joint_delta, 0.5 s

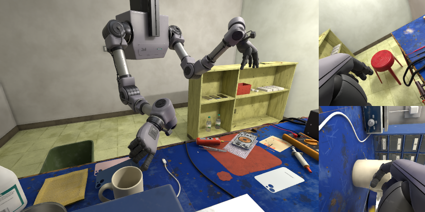R joints 17 2 70 -60 -72 23, 518 -450 62, -31 -71 -63, 88 -46 8, 36, tips 15 12 113, 24 82 114, 5 44 65, -12 41 57, -27 39 53. L joints 43 -13 92 -53 -115 56, 552 285 302, 7 -1 -100, -20 -98 -1, 96, tips 15 12 123, 26 -105 124, 5 -106 125, -16 -106 122, -40 -102 103. Torso joints 433. Base. Camera 896 -641 406, -72 60 -34, 65 76 -3

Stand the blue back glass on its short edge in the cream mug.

R499503521507489481485t500507499i499492498m500501498r500501498l500501498 B500500500
